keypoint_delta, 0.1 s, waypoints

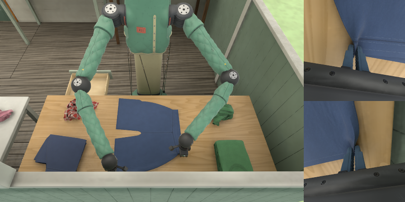R -231 1279 338, 0 100 0, 1 0 -100, 5. L 207 1280 465, -1 100 -1, 0 1 100, 7. Base. Camera 2116, 0 82 57, 100 -1 0

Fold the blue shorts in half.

R499474504499500496499500505 L500486503499499505499500496 B500500500
